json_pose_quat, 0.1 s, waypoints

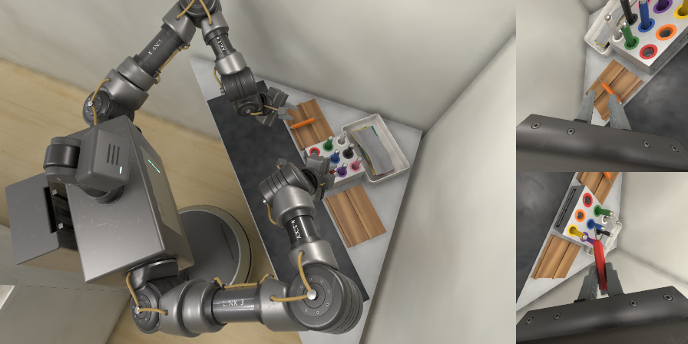R 574 -95 1078, 68 22 -70, 43 66 62, 16. L 576 170 974, 70 -7 -71, -66 -44 -61, 25. Base. Camera 308 -351 1969, 8 35 -93, 93 -37 -6
{"right": {"position": [0.574, -0.095, 1.078], "rotation": [0.302, 0.333, 0.860, 0.243], "gripper": 0.016}, "left": {"position": [0.576, 0.170, 0.974], "rotation": [0.174, -0.777, 0.501, -0.339], "gripper": 0.025}, "base": [0.000, 0.000, 0.000]}

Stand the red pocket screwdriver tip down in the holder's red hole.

{"right": {"position": [0.574, -0.085, 1.077], "rotation": [0.314, 0.256, 0.886, 0.223], "gripper": 0.010}, "left": {"position": [0.578, 0.172, 0.968], "rotation": [0.149, -0.816, 0.434, -0.352]}}
